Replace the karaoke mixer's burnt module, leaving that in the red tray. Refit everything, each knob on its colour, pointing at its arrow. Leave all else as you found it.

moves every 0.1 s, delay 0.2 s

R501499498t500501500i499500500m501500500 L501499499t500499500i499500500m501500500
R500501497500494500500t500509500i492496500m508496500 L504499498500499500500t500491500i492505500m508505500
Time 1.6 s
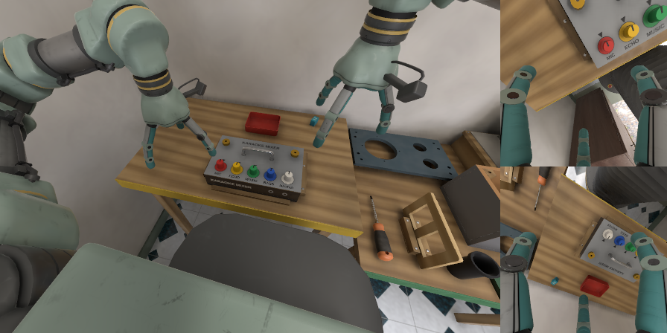C552 R551560332500600500403500526142t500418647i571541647m429541647e608517295 L461580336500600500597500474142t500582647i571459647m429459647e394539324

R498505496500485500500t500512500i490494500m510494500 L508501497500497500500t500488500i490506500m510506500
R495511494500471500500t500511500i491494500m509494500 L516503496500494500500t500489500i490506500m510506500
R493517491500456500500t500508499i491495499m509495499 L525505495500491500500t500492500i491505500m509505500
R491522489500445500500t500506500i491495500m509495500 L534507494500488500500t500494500i490506500m510506500
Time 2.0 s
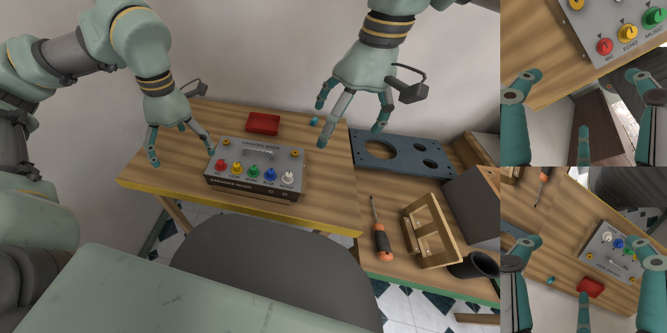C552 R550561332500600500401500516127t500428647i562536647m438536647e608518295 L462581335500600500597500476128t500572647i562464647m438464647e395539324

R491524488500439500500t500505500i491495500m509495500 L541508492500486500500t500495500i490506500m510506500
R490525488500437500500t500506500i490494500m510494500 L545510492501484500500t500495500i490505500m510505500
R490525488500436501500t500507500i490494500m510494500 L546510491501483500500t500493500i490506500m510506500
R490525488500436501500t500508500i490494500m510494500 L546511491500483500500t500492500i490506500m510506500
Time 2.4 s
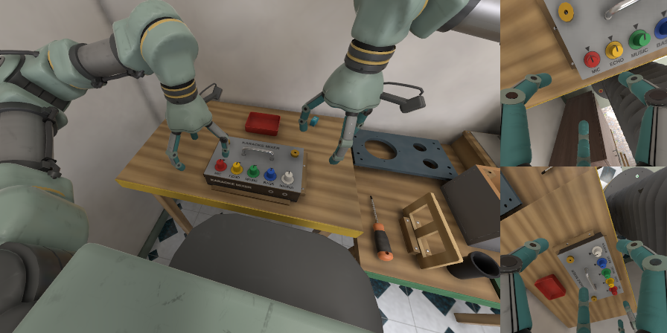C552 R547569329501600500412500452106t500436647i552530647m448530647e608520296 L474584333500600499600500491105t500564647i551471647m449471647e404541331

R490525488500436501500t500508500i490494500m510494500 L546511491500483500500t500492500i490506500m510506500
R490525488500436500500t500508500i490494500m510494500 L544510492500484500500t500492500i490506500m510506500
R489525487500436500500t500508500i490494500m510494500 L539509493500485500500t500491500i490506500m510506500
R490524487500437500500t500508500i489494500m511494500 L531506494500488499500t500491500i489506500m511506500
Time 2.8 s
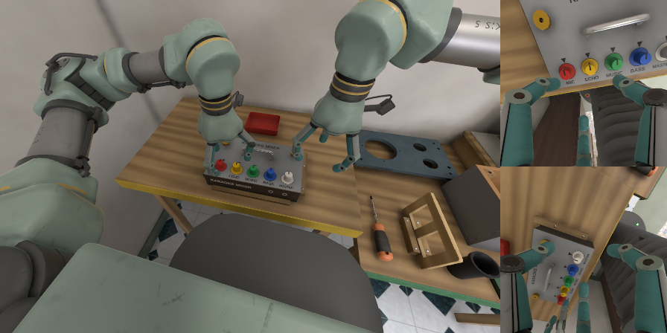C552 R543578325500600500471500404081t500446647i539523647m461523647e608522297 L490588331500600500599500511080t500554647i539477647m461478647e421545340

R490524488500438500500t500511500i489494500m511494500 L522505495500491499500t500489500i489506500m511506500e525511506
R491520490500446500500t500512500i490494500m510494500 L514502496t500488500i490506500m510506500e516507504
R492516492500457500500t500512500i495497500m505497500 L506500498501498500500t500487500i495503500m505503500e508505502
R495509494500473501500t500512500i496498500m504498500 L502499499t500487500i496502500m504502500
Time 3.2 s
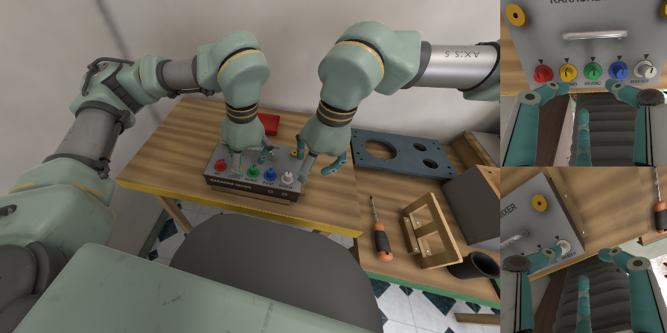C552 R539587321500600500545500411054t500458647i527516647m473516647e606524299 L500590329500600500597500525053t500542647i527485647m473485647e433549343

Rt500506499i498499499m502499499 Lt500498499i497502499m503502499
R500500498500496500500t500511496i484491493m516491493 L500499499500500500500t500489496i484509493m516509493
Rt500504500i499499500m501499500 Lt500495500i500500499m500500499
Lt500491497i492505496m508505496
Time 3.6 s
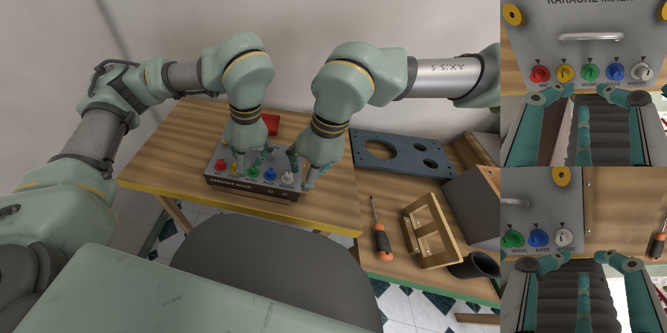C552 R538590319500600500571500429037t500470646i522513646m478513646e605526300 L501591329500600500597500526037t500531647i521488647m479488647e436550344

Rt500499501i502501501m498501501 Lt500485494i486508492m514508492
Rt500501501i503502501m497502501 Lt500501501i506497502m494497502
Li511494505m489494505
R500498498 L500498498
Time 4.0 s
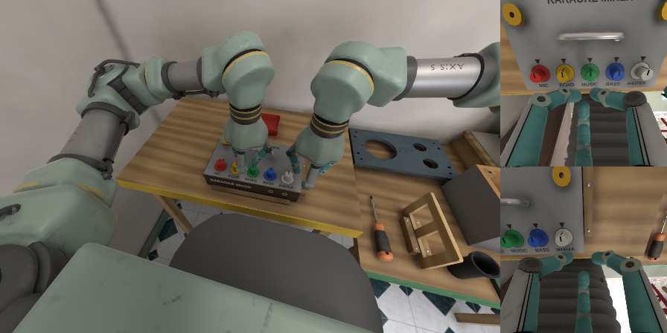C552 R538590319500600500571500430030t500474646i519511646m481511646e605525300 L501591329500600500596500526007t500516642i508495640m492496640e436550344

hold
hold
hold
B501502500
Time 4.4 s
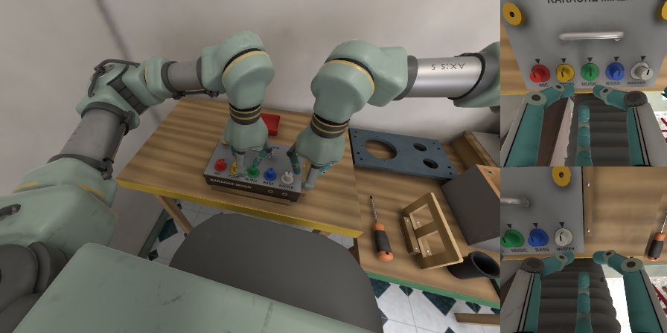C552 R538590319500600500571500430033t500475647i521512647m479512647e605525300 L501590329500600500596500526033t500525646i521488647m479488647e436550344

B503511502
L499499499 B508525506
R496499501500500500500 B512539509
B514544510
B512539508
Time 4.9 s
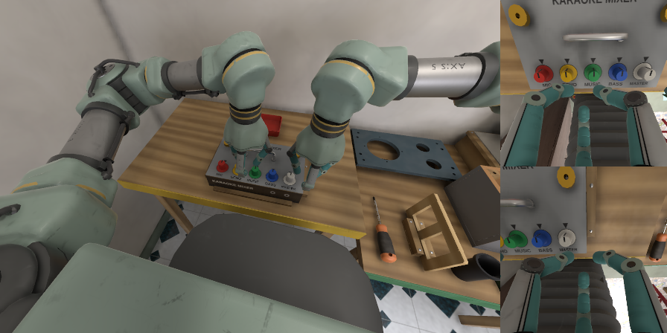C552 R537590320500600500571500430033t500475647i521512647m479512647e602525301 L501590329499600500597501526034t500525646i522488647m478488647e433550345

B508524505
R507498494
hold
hold
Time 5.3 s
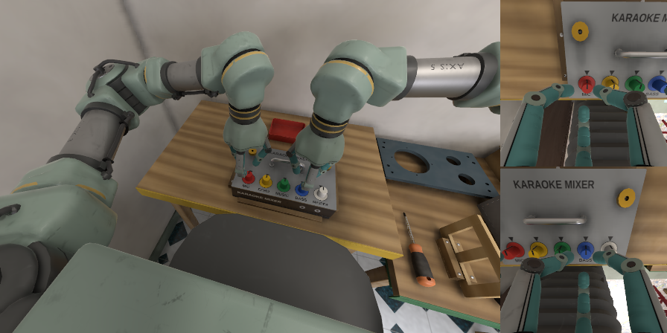C552 R538590319501600499571499430033t500475647i521512647m479512647e606525299 L502591328501600499596499526034t500525646i522488647m478488647e437550343

hold
hold
L495500502
hold
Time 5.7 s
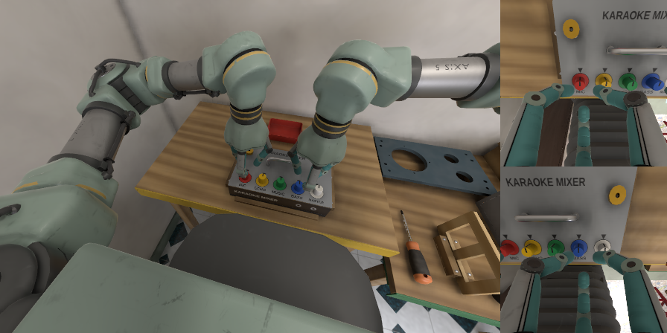C552 R537590319499600500571501430033t500475647i521512647m479512647e604526301 L501590329499600500597500526034t500525646i522488647m478488647e434550345

hold
hold
hold
hold
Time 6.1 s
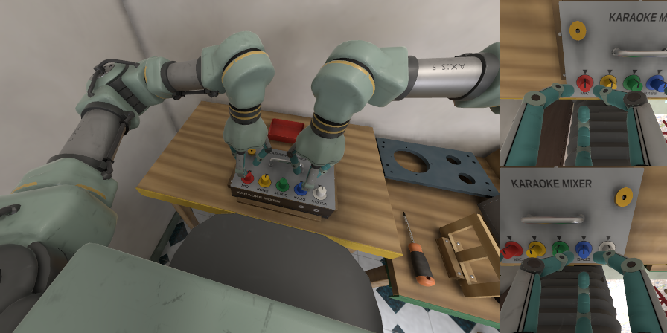C552 R538590319500600500571500430033t500475647i521512647m479512647e605525300 L501590329500600500596500526034t500525646i522488647m478488647e436550344

hold
R499505498 L499505498
R499512498 L499512497
R499521497 L500521497
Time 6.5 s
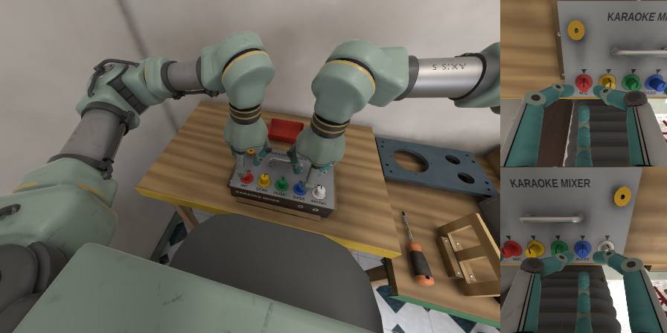C552 R538590319500600500571500430033t500475647i521512647m479512647e605525300 L501590329500600500596500526034t500525646i522488647m478488647e436550344

R499524498t500505500i497498500m503498500 L500524499t500496500i496502500m504502500
R499524499t500506500i496498500m504498500 L500524499
R500520499t500506500i496497500m504497500 L500520499t500496500i495502500m505502500
R500512499t500506500i496497500m504497500 L500513498t500496500i495503500m505502500
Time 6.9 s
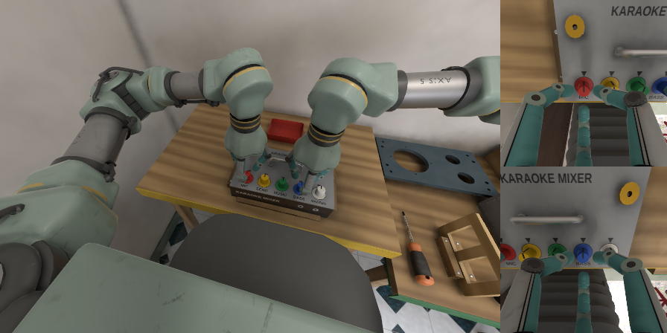C552 R537596319500600500571500430032t500476647i521512647m479512647e605530301 L501596328500600500597500526032t500524646i521488647m479488647e435554344

R500505498t500506500i496497500m504497500 L500505499t500496500i495503500m505503500
Rt500501499i495498500m505498500 Lt500496500i495503500m505503500
Ri495498500m502499500 Lt500500501i495503500m505503500
Rt500507497i494497497m506497497 Lt500496498i495503497m506503497
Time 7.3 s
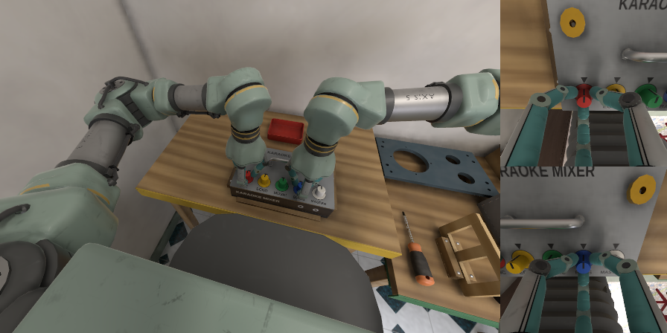C552 R537602319500600500571500430020t500483647i516509647m484509647e605533302 L501602328500600500596500526020t500518646i515491647m485491647e435558343

Rt500516493i485491490m515491491 Lt500488494i485509491m515509491
R500502499t500519491i481489487m518489488 L500496499t500480489i476514483m524514483
R500505499t500518491m519489488 L500492499t500479488i475515481m525515481
R501506499t500519491i480488487m520488487 L500490499
R501507498t500520490i478486485m522487485 L501488499i476514482
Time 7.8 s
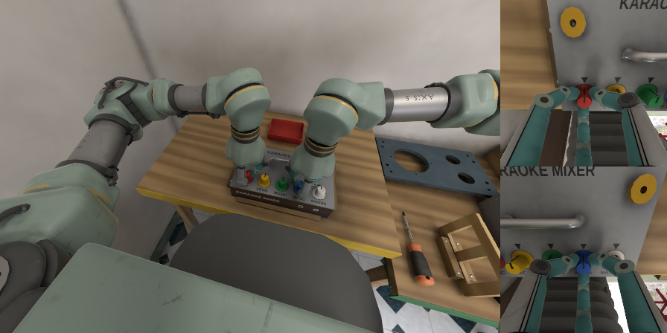C552 R537602319500600500571500430015t500484646i514508646m486508646e605533302 L501602328500600500596500526015t500517646i513493646m487492647e435558343

R501508498t500522488i476485482m524486483 L501491499t500485493i483511489m517511489
R501509499 L501493500t500486493m516511489
L500493500
Ri476485483 L500494499i484511489
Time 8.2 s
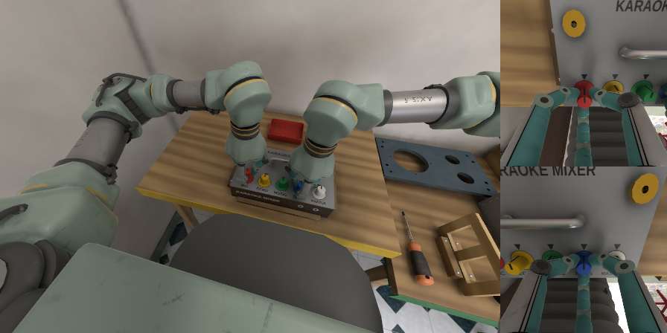C552 R537603319500600501571501430014t500485646i513508646m487507645e605534303 L501599328500600500597500526014t500517646i512493646m488492646e435556344

hold
hold
hold
hold
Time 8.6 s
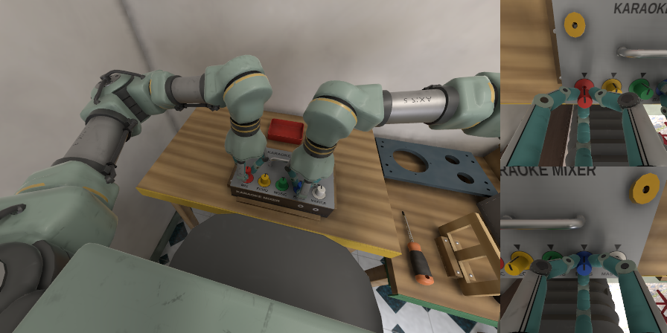C552 R537603319500600501571501430014t500486646i513508645m487507645e605534303 L501597328500600500596500526015t500517646i512493646m487493646e435554344

hold
L501499500
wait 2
R501505498 L502499507
R501502498 L503500514
R501499498 L503502523
R501497498 L503506526i485512490m516512490
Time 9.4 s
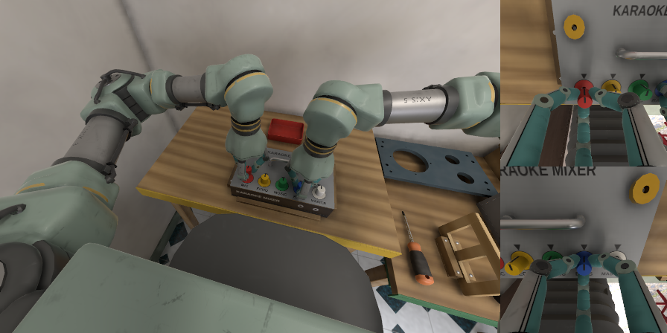C552 R537603319500600501571501430014t500485646i513508645m487507645e605534303 L502597330500600500596500526015t500517646i512493646m487493646e435554344

R501497498 L503511520
R501497498 L502515510
R501494498 L501514501
R501491499 L500511498e500513499
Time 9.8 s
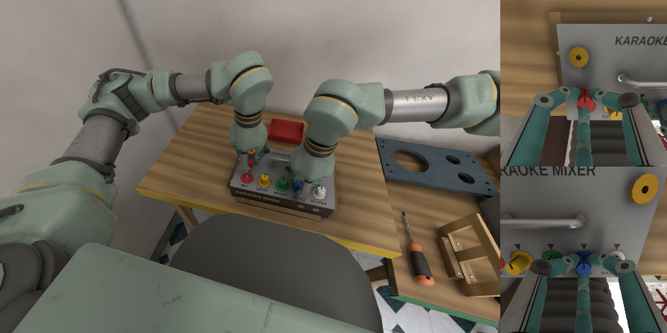C552 R537602319500600500571500430014t500485646i513508645m487507645e605534302 L502600337500600500596500526015t500517646i512493646m487493646e434554343

R501489499 L500508498
R501487499 L500509498t500483491i482513488m518513487
R501491499 L500510498t500481490i480514486m521514486
R501493499 Lt500479489i475514482m524514482
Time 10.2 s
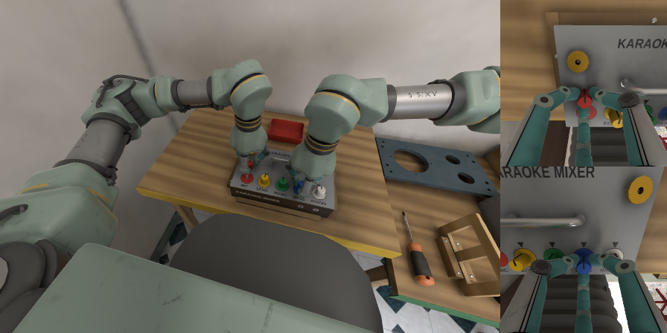C552 R537600319500600500571500430015t500485646i514508646m487507645e605532302 L503603338501600500596499526015t500517646i513493646m487493646e434557343

R501494500 L500511498m524514483
R500494500 Li476514483
hold
L500510498
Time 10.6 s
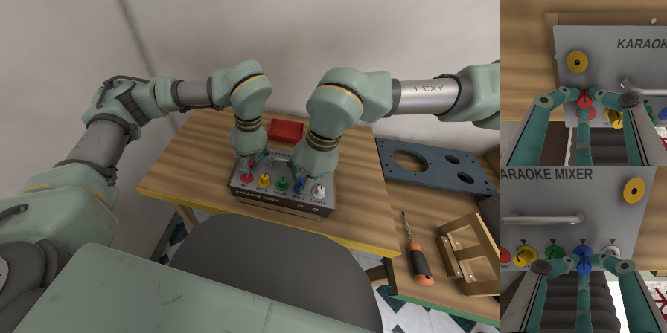C552 R538598319500600500571500430015t500485646i514508646m487507645e605531302 L503603338501600501596499526014t500517645i512493645m488492645e434557344

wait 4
R500500500
hold
hold
R502490500i475486483 L499499498
R506482498 L498487498
R521479494 L491470498
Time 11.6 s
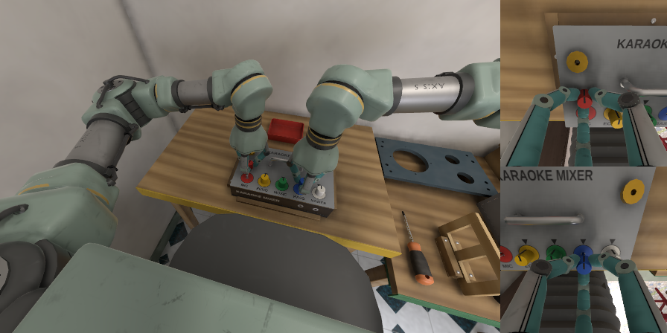C552 R538597319500600500571500430015t500485646i514508646m487507645e605530302 L503603339501600501596499526014t500516645i512492645m488492645e434557344

R538484488 L481457498t500482491i479513486m521513486
R551490484 L463465498t500486493i484510489m517510489
R557495483 L448481499
R558499484 L436494500
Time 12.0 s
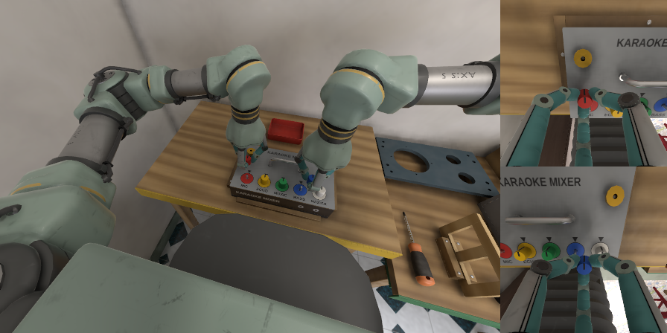C552 R544592317500600500571500430014t500486646i513509646m487507645e610526296 L500595338500600500596500526014t500517646i512493645m488493645e432551343

R557503485 L433499501e435503472
R552513486 L434507501e438507468
R546525487 L440517500
R532540490 L454534500
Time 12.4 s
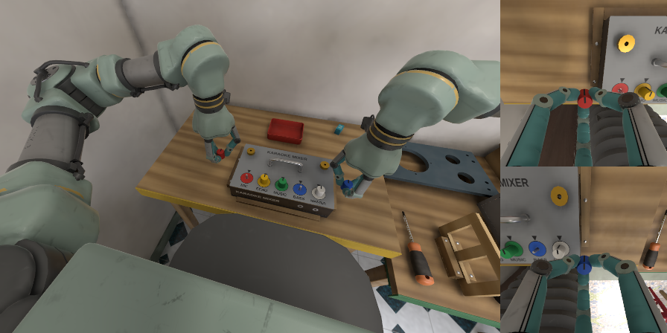C552 R564591312500600500571500430014t500486646i513509646m487507645e626527281 L480591338500600500596500526015t500517646i512492645m488492646e412548336

R519549494 L470547500
R508549497 L485553499
R503542499 L494549499
R500530499 L499537499
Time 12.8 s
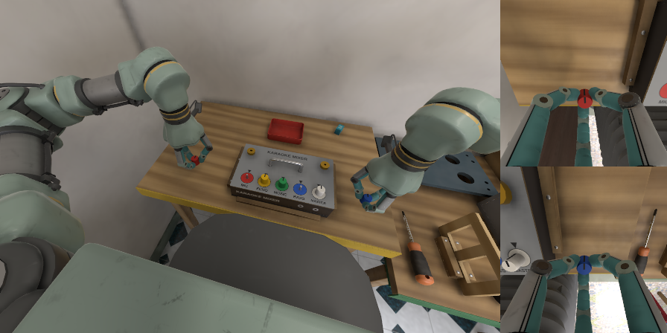C552 R576601309500600500571500430014t500486646i513509646m487507645e635535271 L464598339500600500596500526015t500517646i512492645m488492646e395554325

R499521499 L500526499
L500513499
R500504499
hold
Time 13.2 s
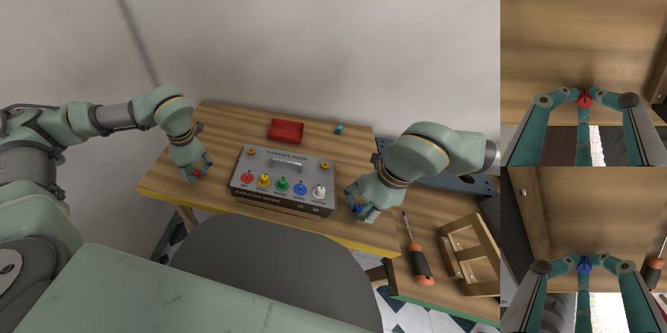C552 R577615309500600500571500430014t500486646i513509646m487507645e636542272 L461615339500600500596500526015t500517646i512492645m488492646e393561323

hold
Rt500511495i487492493m513492493 Lt500492497i492506496m509505495
R500498499t500499500i499500500m501500500 L500498499t500501500i499500500m501500500
Rt500499500i501501500m499501500 Lt500502500i501499500m499499500
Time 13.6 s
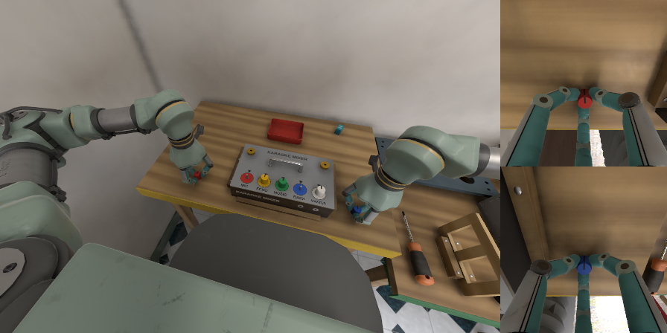C552 R577617309500600500571500430014t500486646i513509646m487507645e636543272 L461617339500600500596500526015t500517646i512492645m488492646e393562323

Rt500498500i502501500m498501500 Lt500503500i502499500m498499500
Rt500497499i503502499m497501499 Lt500503499i503498499m497499499
R500498499t500492500i506503500m494503500 L501497499t500505500i506497500m494497500
R500492499m494503500 L500488499i506497500
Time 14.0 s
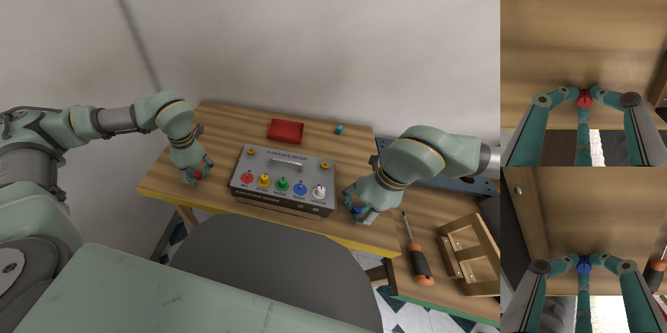C552 R577617309500600500571500430019t500483647i515510646m485509646e636543272 L461617339500600500596500526019t500519646i514491646m486491646e393562323

R500485499i504501501m496502501 L500477499i505498501m495497501
R500474499 L501460499
R499465499 L503449498
R498458499m500501500 L513444496i501499500
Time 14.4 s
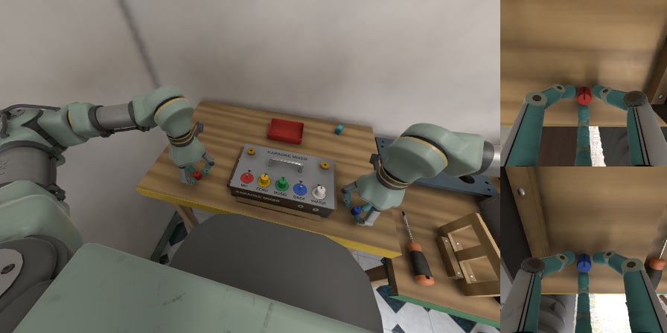C552 R577616309500600500571500430032t500476647i520513646m479512646e636542272 L461615339500600500596500526030t500524646i519489646m481489646e393560323

R495455500 L525448493
R487457503 L540463489
R478463505 L552478486
R468473508 L558491484
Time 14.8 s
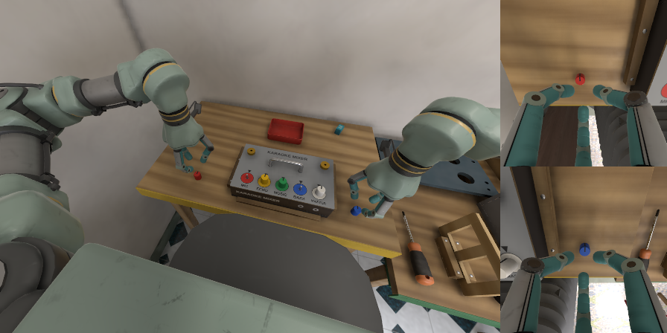C552 R577602309500600500571500430034t500475647i521512647m479512647e635535271 L465597338500600500597500526033t500525646i521488646m479487647e397551327

R461483510 L561496484
R456492511e468490538 L561498484
R455497510 L561499484e567506522
R459503509 L560499484e567506517
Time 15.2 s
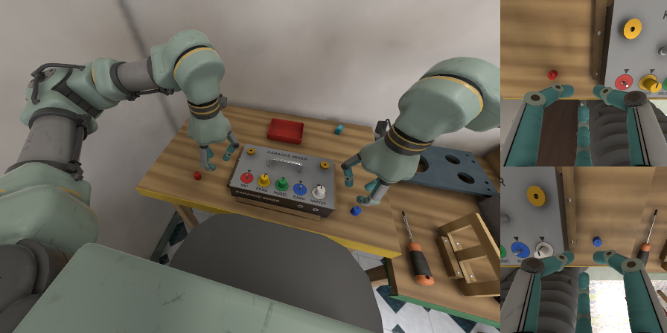C552 R567592312500600500571500430034t500475647i521512647m479513646e629528278 L484591333500600500596500526033t500525646i521487646m479487647e416549338

R465510507 L558502484
R477518505 L546511487
R488523502t500505500i496498500m503498500 L532522490t500497500i497502500m503502500
R497524500t500506500i496497500m504497500 L515528494t500496500i496502500m504503500
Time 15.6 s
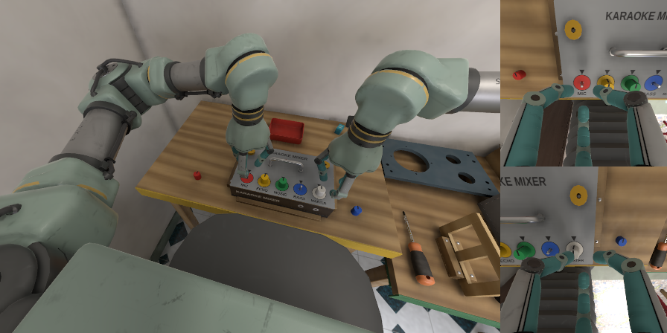C552 R553592315500600500571499430034t500475647i521512647m479513646e618527290 L505591328499600500596501526034t500525646i521487646m479487647e440549345

R499520499t500506500i495497500 L506527497i496502500m504503500
R499512499t500506500i495497500m504497500 L501518499t500496500i496502500m504503500
Rt500506500i495497500m504498500 Lt500496500i496503500m504502500
Rt500501500i495497500m504498500 L499501499t500496500i496503500m505502500
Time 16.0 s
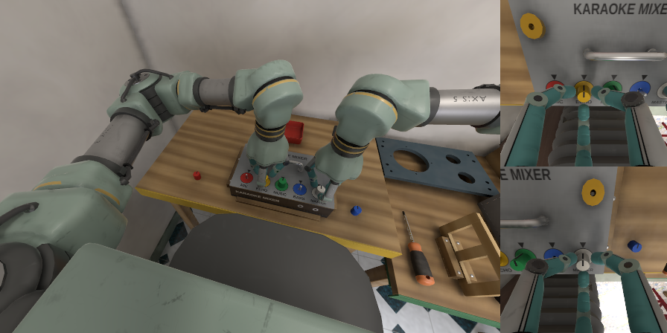C552 R549600316500600500571500430025t500481647i518510647m482511647e615532294 L513599325500600500596500526026t500521646i518489646m482490647e448555345

Ri497499500m501500500 Lt500496500i496503500m501500500
Rt500509495i490494494m510494495 Lt500496500i498501500
R500499499t500517491i482490488m518490489 Lt500494497i491505495m510506495
R500496499t500518492i481489488m518489489 L499502500t500489494i484509490m518510490
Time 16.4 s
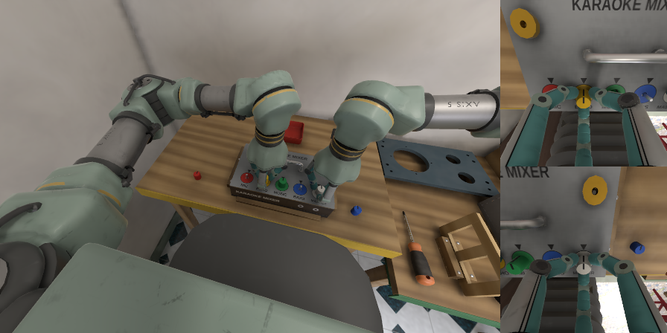C552 R549602316500600500571500430019t500483647i515508648m484509647e615533294 L513602325500600500596500526019t500517646i515491647m484491647e448557345

R500492499i482490489 L499505499t500487493i481511488m521512488
R500490499t500517492i481489488m518489489 L499506499t500487493i483510489m520511488
R500488499t500520489i479487485m521487486 L500507499t500486492i481511487m522512486
R500491499i479486485 L499508500t500484491i478513486m524513485
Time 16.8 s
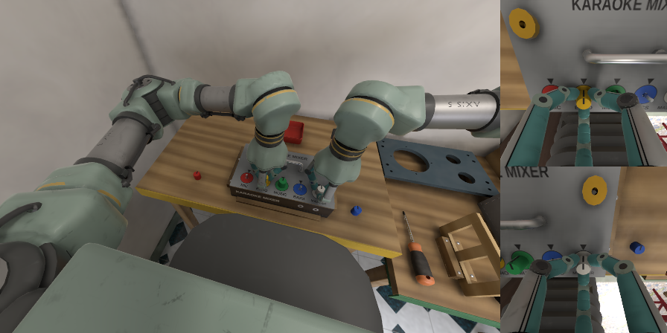C552 R549601316500600500571500430016t500484647i513507646m485508646e615533294 L513602325500600500597500526015t500515646i513492646m485492646e448557345

R500493500t500520489i478486484m523486485 Lt500482490i476514484m526513483
R500494500t500522487i476485482m524485483 L499508500m526514483
R500494500
hold
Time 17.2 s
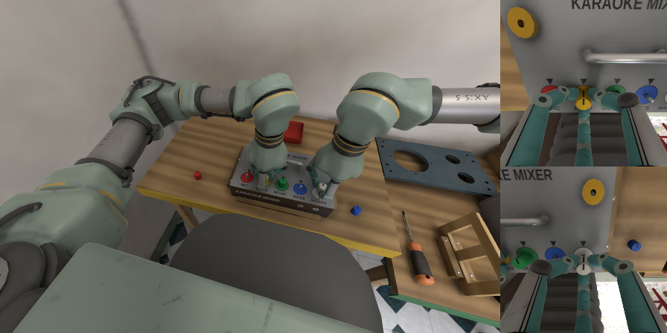C552 R550598316500600500571500430015t500485647i513508646m485508646e616531294 L514603326500600500597500526015t500515645i513492645m486493645e448558345

Rt500521488i477484482
R499499500
hold
hold
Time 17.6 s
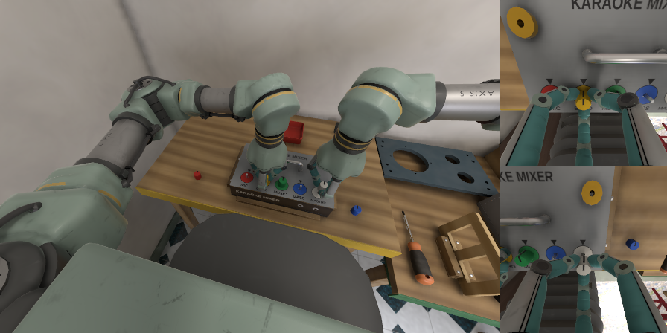C552 R550597316500600500571500430015t500486646i512508646m485508646e616530294 L513603326500600500596500526014t500515645i513492645m486493645e448558346

hold
R502499506 L499504500
R504499514 L499502500
R507502523 L499499500
R508505526i477483483 L499496500
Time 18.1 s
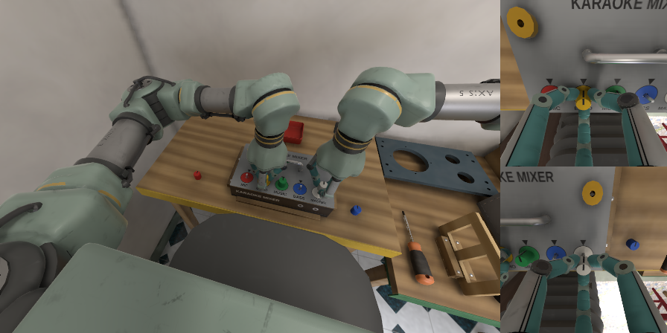C552 R550597317500600500571500430015t500485646i512508646m485508646e615530294 L513603326500600500596500526014t500515645i513492645m486493645e448558346

R506511520
R503515510
R501515502 L500494500
R500512499 L500491500
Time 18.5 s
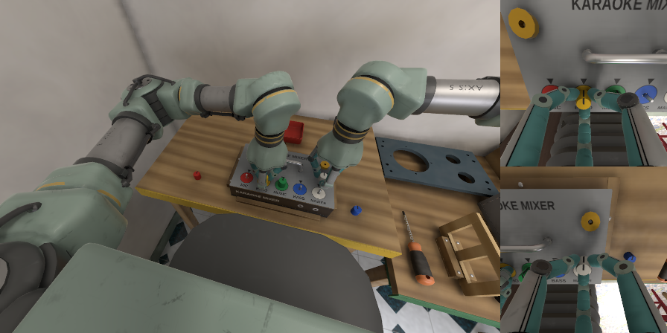C552 R552599325500600500571500430015t500485646i512508646m485508646e615531294 L513602325500600500597500526015t500515645i513492645m485493646e448557345

R499508499 L500488500
R499508498 L500487500
R500509499 L500491500t500487494i482511489m520509488
R500510499i475485482m524486483 L499494500t500488494i483510489m519508489
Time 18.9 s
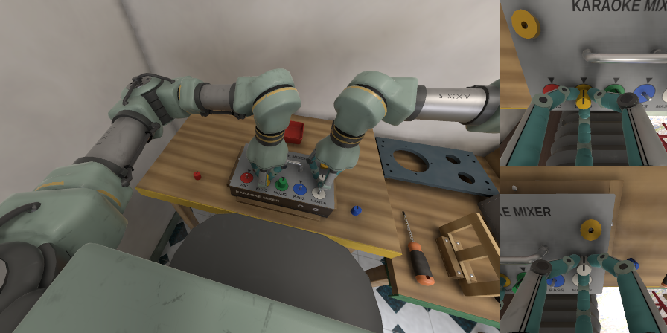C552 R553603326500600500571500430015t500486646i513508646m486508646e615533295 L513601325500600500596500526015t500515645i513492646m486493646e448556345

L499494500
L499494499m519509489
hold
hold
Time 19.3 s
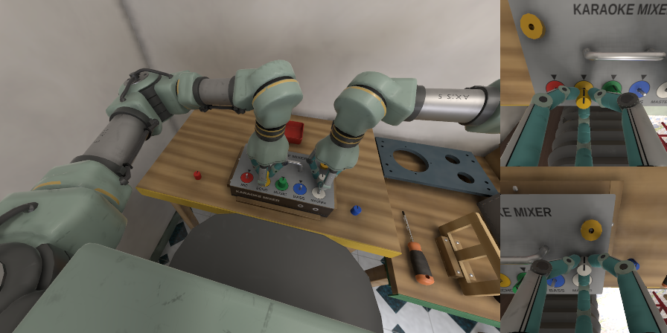C552 R553603326500600500571501430015t500486646i513509646m486509646e615534295 L513598326500600500596500526015t500516645i514493646m486493646e448554346

L500499500
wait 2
R500498498 L498490500e500499500
R501486497 L494482501e496492500
R507470494 L479479505i481509489m518510489
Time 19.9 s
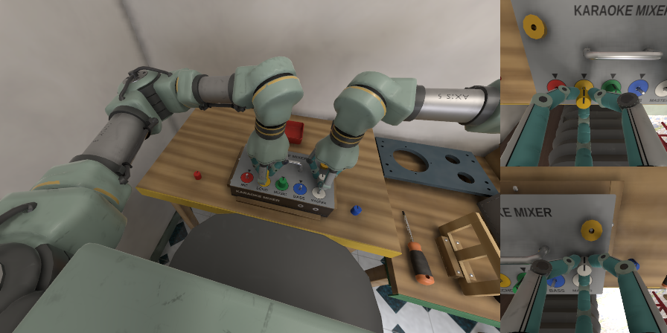C552 R553603326500600500571501430015t500486646i513509646m486509645e615534295 L513597326500600500597500526015t500516645i514493646m486493646e448553346

R516457489 L461484508
R532465480 L447491511
R545481473 L442495512
R556494470 L441499514
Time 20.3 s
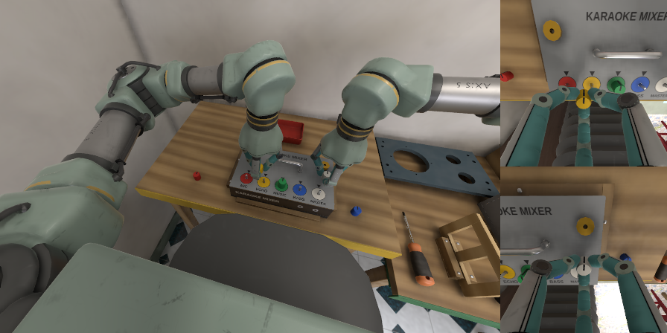C552 R555595324500600500571500430015t500486646i512509646m486509645e616529291 L507592327500600500596500526015t500516645i514493646m486493646e442550344

R559500469 L443503514
R558507469 L447513513
R553517471 L453525511e450516476
R541533477 L466540507e466528481
